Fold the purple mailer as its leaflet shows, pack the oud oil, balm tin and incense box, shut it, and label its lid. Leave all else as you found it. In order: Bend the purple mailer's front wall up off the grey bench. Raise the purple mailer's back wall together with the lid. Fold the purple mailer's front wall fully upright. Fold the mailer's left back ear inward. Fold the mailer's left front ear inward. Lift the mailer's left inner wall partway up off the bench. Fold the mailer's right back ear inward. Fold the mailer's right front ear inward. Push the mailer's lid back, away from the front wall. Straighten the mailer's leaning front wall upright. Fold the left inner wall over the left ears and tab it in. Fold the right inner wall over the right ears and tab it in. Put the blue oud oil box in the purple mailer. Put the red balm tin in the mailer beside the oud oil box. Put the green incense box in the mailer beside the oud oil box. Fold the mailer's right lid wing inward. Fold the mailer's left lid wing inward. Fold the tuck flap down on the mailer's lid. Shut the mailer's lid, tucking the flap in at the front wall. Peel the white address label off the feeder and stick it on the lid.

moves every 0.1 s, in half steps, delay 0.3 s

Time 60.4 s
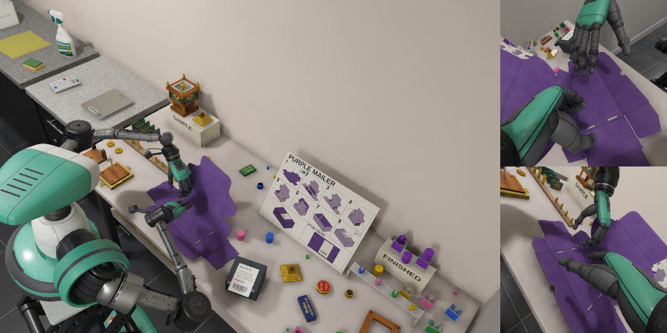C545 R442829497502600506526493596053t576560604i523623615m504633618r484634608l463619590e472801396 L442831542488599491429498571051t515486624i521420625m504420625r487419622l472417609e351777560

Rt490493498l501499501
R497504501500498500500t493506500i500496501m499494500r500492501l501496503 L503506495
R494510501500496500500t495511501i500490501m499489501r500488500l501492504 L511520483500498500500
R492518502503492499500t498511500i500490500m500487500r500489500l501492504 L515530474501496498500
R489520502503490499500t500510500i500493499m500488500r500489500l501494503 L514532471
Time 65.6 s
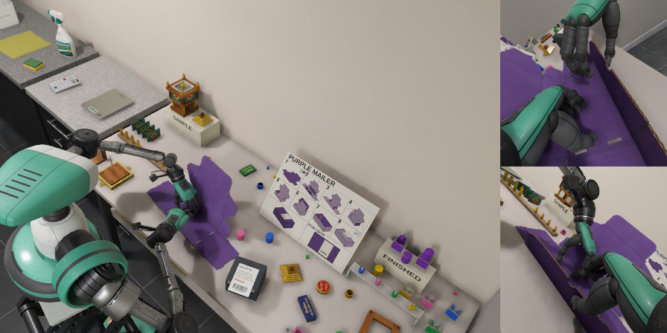C545 R449839505513592537532461586036t516524623i520572624m504578624r488580622l472581609e463812385 L450848531493599490427502568050t515486624i521420625m504422625r488419621l472417609e356785557

R537510524477524513500t498491502i501503502l500494500 Lt499501500m499488504
R533516522476522515500t498495501m500502501r500494500l500493500e504496560 Lm499488504
R530522520478518515500t498506499i500497499m500501500r500493500l500493500e504494553 Lm499488504
R528524519482514512500 Lt499502500m499487504
R522520514486510510500m500499500
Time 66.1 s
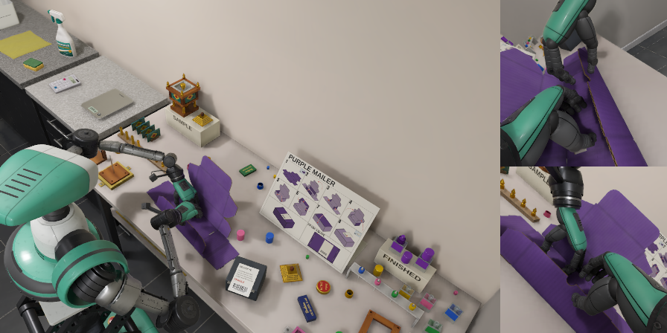C545 R456839510511598518555479581033t518524624i521571625m504573625r488574622l472576609e463815400 L450848531493599490427502568050t515485624i521420625m504421625r488419621l472417609e356785557

Ri500499500 Lt499503500
R509506504
hold
R502504497493500503500t497506499 Lm499487504
R488496485485500512500t497506499 Lt500502500
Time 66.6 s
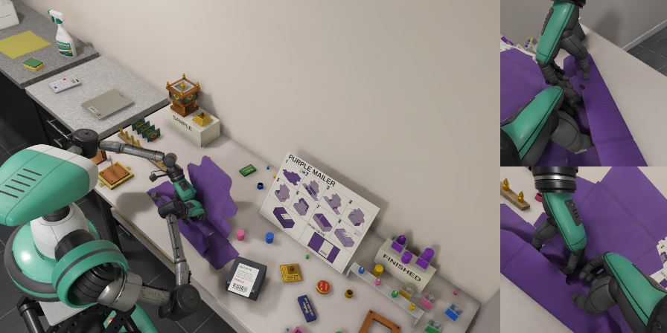C545 R460843512504600506563493577030t518525624i521568625m504573625r488568622l472570609e463814409 L450848531494599490427502568051t515486624i521420625m504420625r488419621l472417609e356785557

R477492477475498520500t497505499i500499500m500499500r500499500 Lm499486504
R470494473473496523500t497503500l500499500
R474500474471494522500t498502500i500499500m500499500r500499500
R481504478471494522500t499503500i500498500m500499500r500499500l500499500 Lt500501501
R490504486477496516500t500504499i500497500m500498500r500498500l500498500
R494502494489498509500t500505499i500497500m500497500 Lt501501501
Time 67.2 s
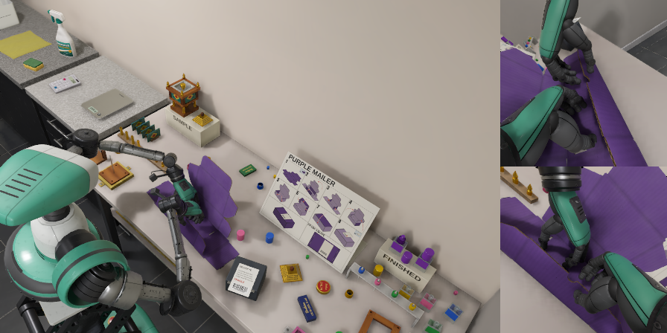C545 R455841507493599492563511577024t517531623i521567625m504573625r488567622l472570609e464813412 L450848531493599490427502568052t515487624i521420625m504420625r488419621l472417609e356785557

R497500498t500506498i500497499r500498500l500498500
R499502497t500507498i500497499m500497499 L496532499t501501500
Rt500507498i500496499m500497499r500498500l501498500
Rt500506498 Lm499485504
Rt500507498i500497500m500498500
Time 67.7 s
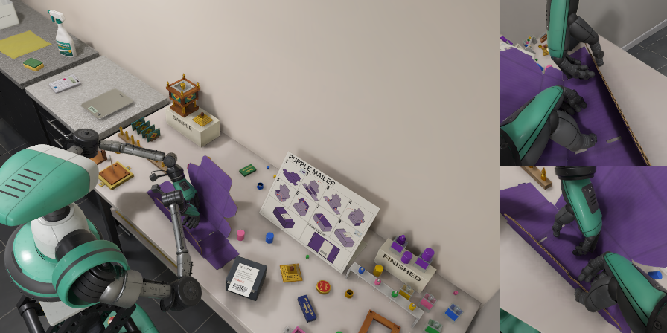C545 R451841503482596478558529576016t516535622i521563624m504570625r488565622l472567609e463812416 L450848531493599491427501568052t515487625i521420625m504420625r488419621l472417609e356785557

Rt500507498i500497500m500498500r500499500l500499500 Lt501501499
Rt500508498i500497500m500498500l500499500
Rt501508498i500495499m500497500r500498500l500498500
Rt501510497i500494498m500497499r500497500l500497500
Rt501511496i499493497m500496499 L496526499501500510500t500499500
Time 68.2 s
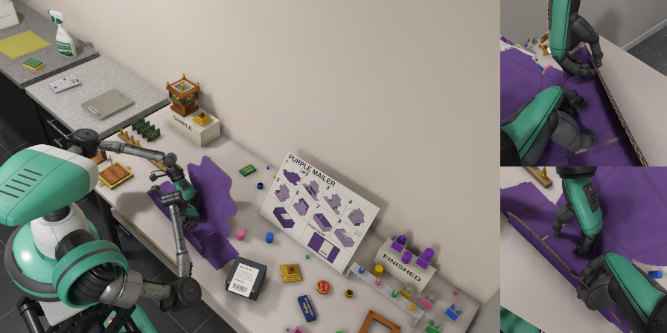C545 R451841503482596478558529576006t516541621i521559624m504566624r488563622l473565609e463813415 L450848531493599490427502568052t515487625i521420625m504420625r488419621l472417609e356785557

Rt501512495i499491497r500498500l500498500 L494500501498494511500
Rt501513495m500497500 L494470506495488511500
Rt502514494i500490497r500499500l500499500 L497442505493484510500m499488502
Rt502515493i500489496m500498499r500498500l500499500 L500422507491482506500m500504499
R498500492t502516493i500487495m500498499l500498500 L496420507491482506500m501512497e482464510
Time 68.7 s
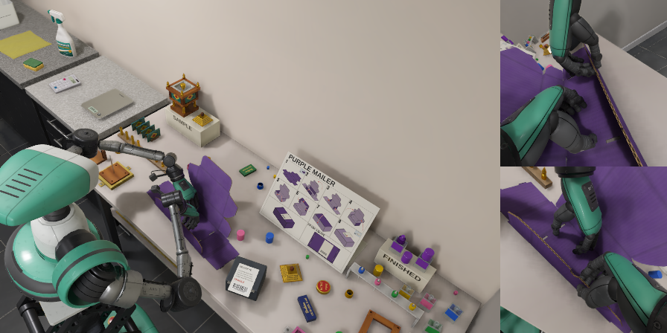C545 R451841503482596478558529576001t516543621i520558624m504561623r488560622l473562609e463813415 L449848531492599489426501567053t516487624i521420625m504417627r488419621l472417609e355785557

R500500486i499486495 L492424512491482503500m501511497e477468509
R504502483t502517492i499485495m500498500 L478448522487476506500m501507498e461478508
R503502485t502518491i499484494m500497500r500499500l500499500 L462476535484470506500e445490507
R502502489497504501500t502520490i499483493 L454492544481466507500
R501502496497506501500t502521490i499482493m500497499r500498500l500499500 L451494545480466506500
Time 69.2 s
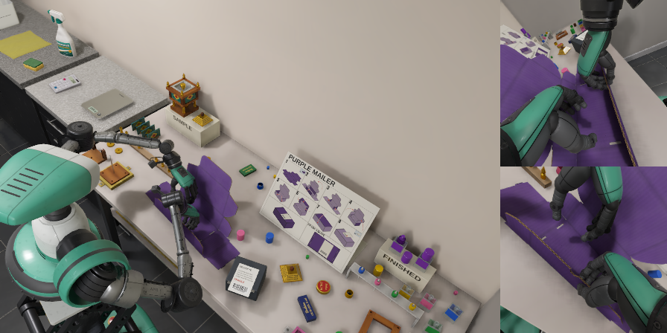C545 R451841502482596478558529576000t516545621i521559624m504558622r488558622l472559609e464813414 L448830533490598480416502554053t516487624i521420625m504417626r488419621l472417609e351778560

R501506498t503522489i500481493m500496499l500499500 L451492545481466507500
R500510500500502500500t504524487i500481492m500495498l500499500 L453492543481466507500
Rt504526486i499480491r500495498l500498500 L454492544481466507500
L455494542481468507500
L470496528488480504500
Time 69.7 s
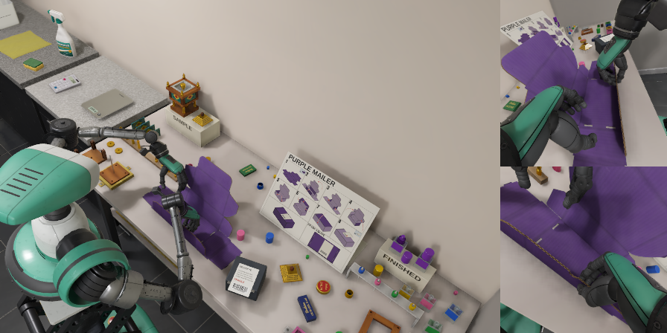C545 R452841500481596478560529574000t516544622i521558625m504557623r488556622l472558609e464813412 L437826543493592462404504528052t516487624i521420625m504419626r488419621l472417609e335776560

Rt499529484r500498499
hold
L503502499
Ri491481491
hold
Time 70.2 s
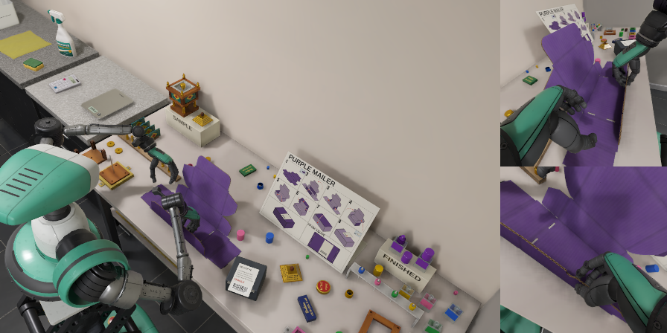C545 R452841500482596478561529574000t520543622i529555624m504555622r488554621l472556609e464813412 L428824550499587451400503506052t516487624i521420625m504419626r488419621l472417609e323775559

R499510497
Ri501481492
R503512495
hold
hold
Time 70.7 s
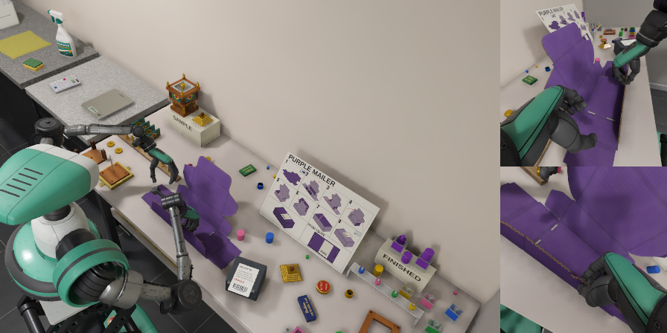C545 R451841500482596478561529574000t515544622i517557624m504557623r487555621l472556609e464813412 L428824550499587451400503507052t516487624i521420625m504419626r488419621l472417609e323775559

Li500499500
Lt515492501i501489500m500496501r500499500
Lt540472494i502471495m500484502r499488501l499496499
Lt552450479i504453483m500450493r497465496l495486496
Lt536435462i505452475m500443484r496448484l491475489
Lt499434455i503471482m500455480r496456480l490470483
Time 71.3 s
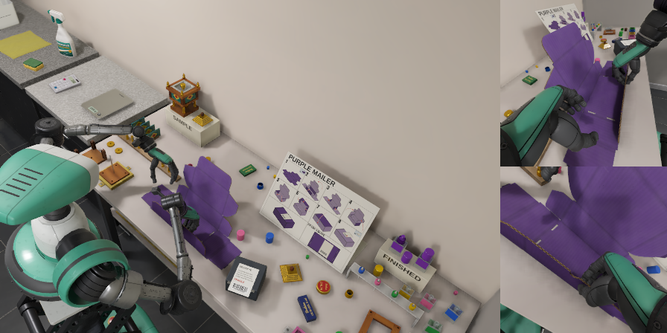C545 R451841500482596479560528575000t514545622i516557624m503557623r487555621l472556609e464813412 L428824550499587451400503507053t525483625i521413626m504417626r488419622l472417609e324775559

Ri503480491r501497499 Lt485457469i502489491m500479486r498477485l493476482
Lt488483488i501496495m500490491r499490491l498491492
Lt496499501i501500500m500503502r499496496l500498498
Lt496508510i502509508m500550520r501523514l501506504
Rr500498500 Lt489514515i502523518m501598500r504579513l506542515
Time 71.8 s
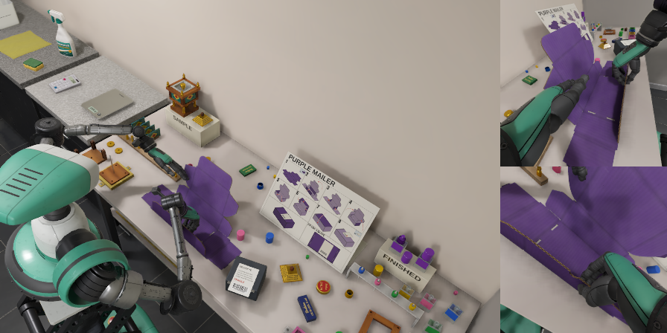C545 R452841500482596478561528574000t515545622i520557625m504557623r487555621l472556609e464813412 L428825550499587451400502507027t561399576i526361602m504352608r483361603l461383591e324775559

Lt480519515i501526517m501595457r507600474l514575493
Lt480515509m501554442r506570445l515568460
Lt485509503i500510505r503524447l517533455
Lt494503500l505505472
Lt499503502m500500494l499500491
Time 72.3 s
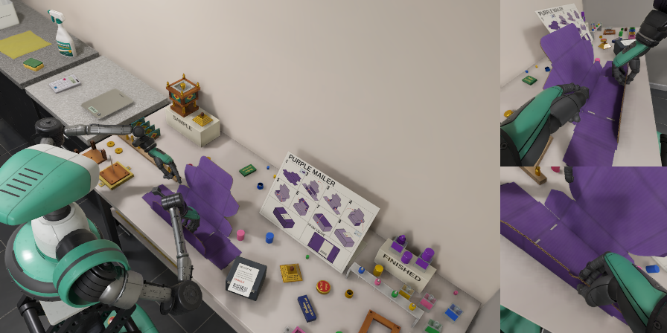C545 R452841500482596478561528574000t516544622i523557625m504557623r488555622l472556609e464813412 L428824550499587451400503507000t547412591i529380617m505448606r487439612l461431604e324775559

L501502503500498500500t500502501i500501500m500499495
L501514513499486502500t500502500l500499497
R497514498 L501526524498472503500
L502532530496464502500
Ri497479490m501496499r500497499 L501532532496464502500
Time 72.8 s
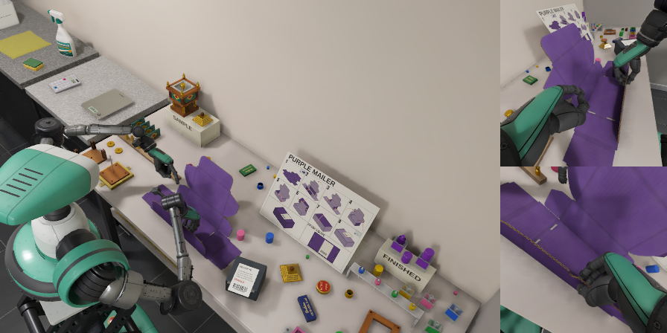C545 R452841500482596478561528574000t516544622i523557625m504557623r488555622l472556609e464813412 L428825550500587451400503505000t533422595i529390622m505460564r490463559l477463556e323775559

L501534532496464502500
L503534531499464502500t499500500
L503532531499464502500
L503534528498464503500
L508542513501470503500e503496502
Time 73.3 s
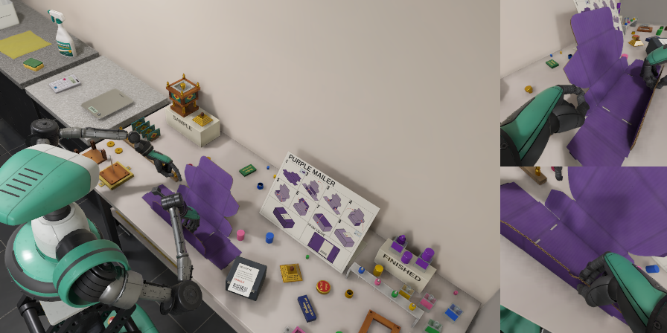C545 R452841500482596479561528574000t516544622i522557625m504557623r487555622l472556609e464813412 L429833558513585450403500475000t533422594i529390621m505460564r490463559l478462554e319776558

L513550494505478503500
L511546476501486498500
L503540466496494495500
L497538472493510496500
L495530478495522497500
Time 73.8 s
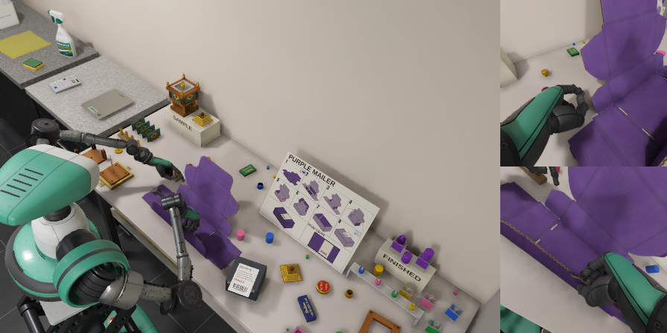C545 R452841500482596478561528574000t516544622i522557625m505557623r487555622l472556609e464813412 L431843561524586455413498451000t532422594i529390621m505460564r490463559l478462554e319775558

L487512480495522497500
L477492473497514498500
L471482464497504498500
L474480456498496499500
Rt504528484i498478489r501498500 L482482447499490502500
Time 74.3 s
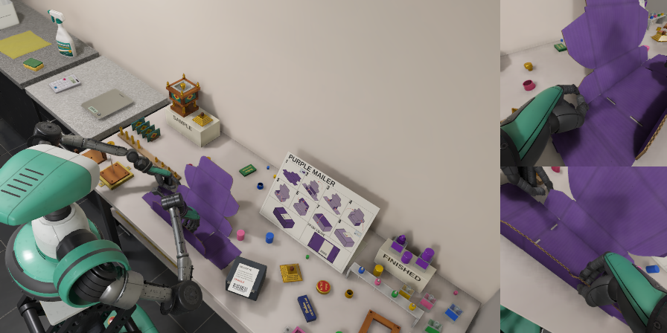C545 R452841500482596478561528574000t516544622i522557625m505557623r487555622l472556609e464813412 L429850554522583448408500460000t532422594i529390621m505460564r490463559l478462554e320779558

L494482441499488502500
L509486436502486501500
L519490438505486503500i502501501
L531494446508488506500i502502501
Ri499479490r500499500 L540498457510490507500i502502501
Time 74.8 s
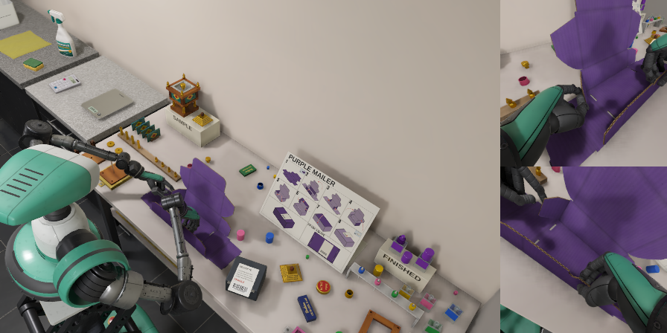C545 R452841500482596478561528574000t516544622i521557625m505557623r488555622l472556609e464813412 L425846543524583449410499456000t532422594i528389621m505460564r490463559l478462554e312776555

L548502471514494507500i502501500
L550506485516498508500
L553512499518500509500e569514512
L554516509515502510500
L538514511512502508500i500499499
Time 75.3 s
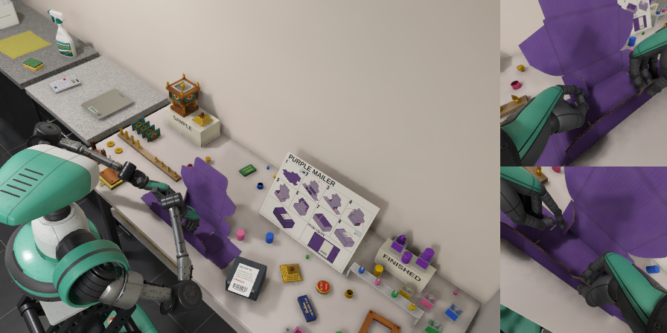C545 R452841500482596478561528574000t515544622i518557625m505557623r488556623l472556609e464813412 L433845531525587458415499447000t532422594i529391622m505460564r490463559l478462554e320779557

L516508505505500503500i500498499
L483496496497496498500i499497499
L460484488488492492500
L444482494482486488500i499498500
L441486509478484486500i499499500
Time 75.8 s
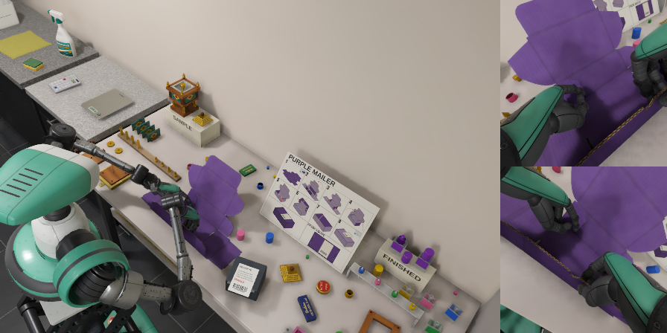C545 R452841500482596479561528574000t515545622i518557624m504557623r488556623l472556609e464813412 L442847532520593468415500447000t532422594i530392621m505460564r490463559l478462554e333782559

L445492533480488487500
L453496550483494489500i500501500
L443500539490496493500
R501514496 L423506512
L406510491500496500500
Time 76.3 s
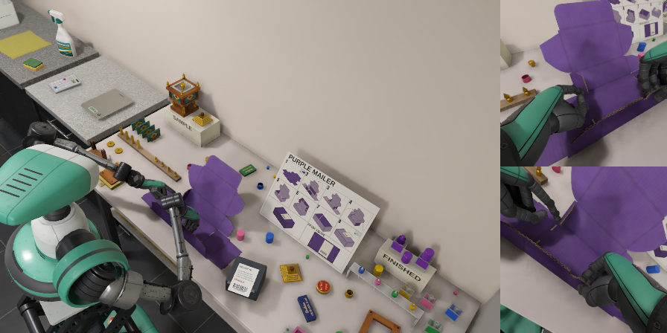C545 R452841500482596479561528574000t515545622i518557624m504557623r488556623l472556609e464813412 L429844535533584457421500439000t532422594i529389621m505460564r490463559l478462554e315778556

L405510485500496500500
L435506486
L474504492
L498502499499500502500
hold
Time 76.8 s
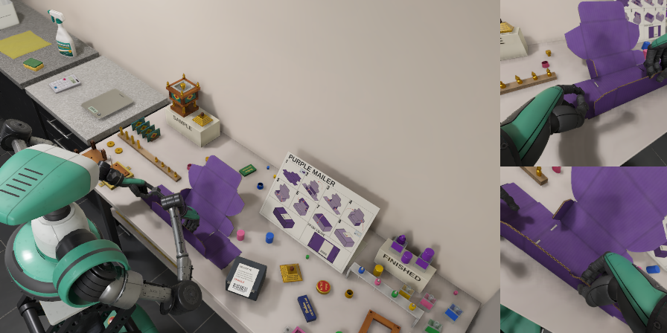C545 R452841500482596479561528574000t515545622i518557624m504557623r488556623l472556609e464813412 L408845536537582456423500436000t532422594i529390621m505460564r490463559l478462554e297769548

hold
hold
hold
R499510497 L497502501500502500500
R501504498 L492502502500504500500
R497502501503506495500 L488502504500504500500
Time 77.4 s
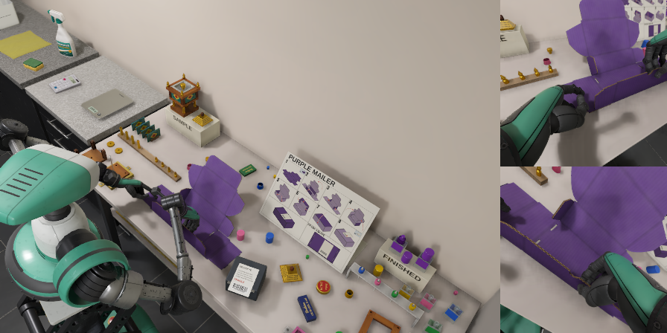C545 R452841500482596479561528574000t515545622i518557624m504557623r488556623l472556609e464813412 L406846536536582456423500436000t532422594i529390621m505460564r490463559l478462554e295767546

R491504503509514489500 L486502503500504500500
R487502506513518487500 L486502500500506500500
R486502507512516489500 L484502502500506500500
R489502505507510493500t505527485i502478490m500495498l501498500 L486502503501506498500
R496504502 L487504501
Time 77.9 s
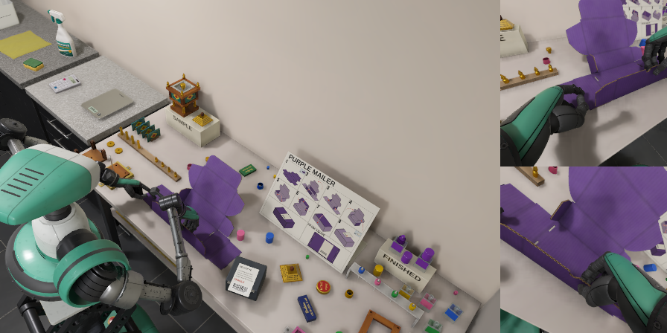C545 R451841500484597482565524572000t515545622i518557624m504557624r488557623l472556609e463814412 L404846536535582455422500438000t532422594i529390621m505460564r490463559l478462554e294766545

R499508502 L493502500500502500500
R500512500t505527485i500479490l499500500
hold
hold
hold
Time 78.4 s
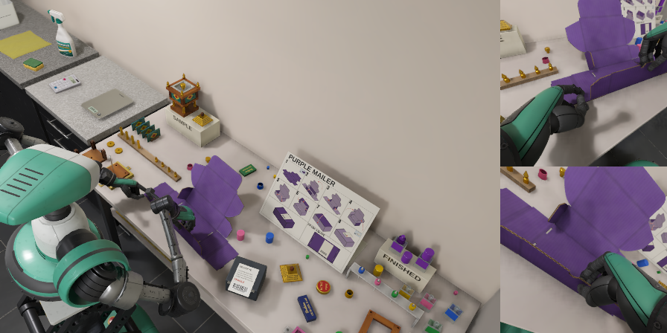C545 R450841501489599489571516569000t515545622i520556625m504557624r488557623l473556609e462815412 L401847536534582454419500441000t532422594i529390621m505460564r490463559l478462554e292764544

R498512499 L502500501
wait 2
R497514498 L492500483500508500500
R495514497 L488502463498516499500
R493514496 L501502455498516499500
R493514496 L521502461500510500500
